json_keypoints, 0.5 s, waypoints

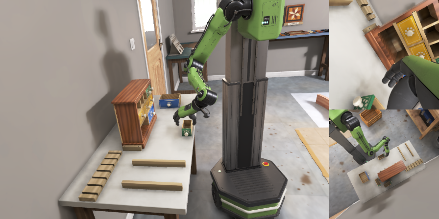R 204 -457 93, -43 5 -90, -24 -97 6, 69, tips 15 5 124, 21 89 125, 4 89 125, -12 89 121. Base. Camera 1219 -610 663, -91 4 -42, 10 99 -11
{"arm": {"points": [256.3, -462.8, 200.6, 214.9, -414.0, 89.9, 193.4, -499.7, 95.5], "thumb": [15.1, 5.4, 124.4], "index": [21.2, 88.6, 125.5], "middle": [4.1, 89.2, 125.2], "ring": [-12.2, 89.3, 121.5]}, "base": [0.0, 0.0, 0.000]}

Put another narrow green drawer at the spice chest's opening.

{"arm": {"points": [222.2, -465.1, 131.8, 184.7, -409.1, 23.1, 161.1, -494.7, 23.4], "thumb": [15.2, 5.2, 124.4], "index": [21.2, 88.8, 125.5], "middle": [4.3, 89.7, 125.2], "ring": [-12.2, 89.1, 121.5]}, "base": [0.1, 0.0, 0.000]}
